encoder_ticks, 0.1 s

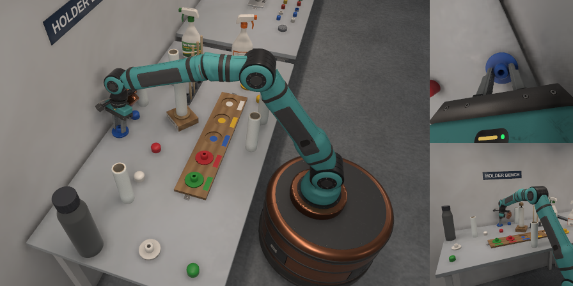R joints -4 31 77 12 67 110, 956 106 27, 7 20 -98, 94 -35 0, 32. Base. Camera 304 1065 1145, 16 -65 -74, -97 -25 1
2002,2398,2927,2184,2814,3301,32,0,0,2048

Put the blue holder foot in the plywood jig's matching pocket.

2002,2398,2927,2184,2814,3302,19,0,0,2048
